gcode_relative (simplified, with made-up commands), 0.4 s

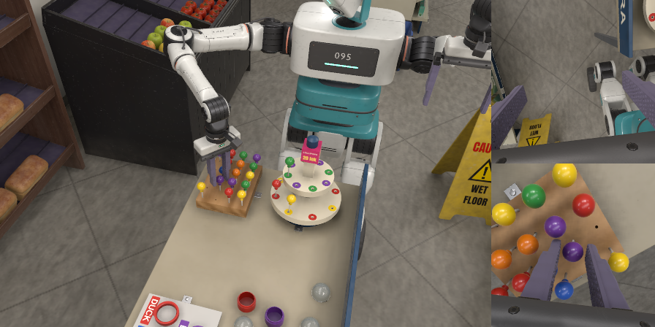R 464 -300 52, 0 0 -100, 74 -67 0, 34. L 340 300 353, 0 0 -100, 0 -100 0, 128. Base. Camera 1386 25 1027, -71 -19 -68, -25 97 0

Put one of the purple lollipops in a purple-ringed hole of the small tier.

T1 G91 G1 X-0.1 Y-0.1 Z-0.4 A0.0 B0.0 C0.0 S20.5
